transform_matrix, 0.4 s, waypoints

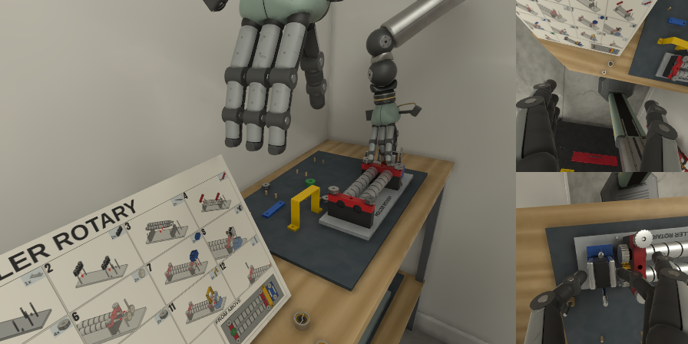R 392 -389 107, -21 8 -98, 14 99 5, 44, tips 0 -32 145, 23 79 145, 0 30 146, -23 89 140. L 402 257 389, 0 -1 -100, 0 -100 1, 126, tips 0 76 145, 23 -74 147, 0 -74 147, -23 -74 147. Base. Camera 258 549 473, 50 -76 -43, -85 -52 -6
right matrix: -0.969 0.137 -0.206 0.392 0.123 0.989 0.080 -0.389 0.215 0.052 -0.975 0.107; gripper: 0.044; thumb: 0.000 -0.032 0.145; index: 0.023 0.079 0.145; middle: 0.000 0.030 0.146; ring: -0.023 0.089 0.140
left matrix: 1.000 -0.003 0.003 0.402 -0.003 -1.000 -0.009 0.257 0.003 0.009 -1.000 0.389; gripper: 0.126; thumb: 0.000 0.076 0.145; index: 0.023 -0.074 0.147; middle: 0.000 -0.074 0.147; ring: -0.023 -0.074 0.147
base: 0.000 0.000 0.000

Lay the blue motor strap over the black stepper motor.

right matrix: -0.969 0.137 -0.206 0.392 0.123 0.989 0.080 -0.388 0.215 0.052 -0.975 0.125; gripper: 0.047; index: 0.023 0.096 0.135; middle: 0.000 0.031 0.146; ring: -0.023 0.099 0.132
left matrix: 1.000 -0.003 0.003 0.402 -0.003 -1.000 -0.010 0.257 0.003 0.010 -1.000 0.389
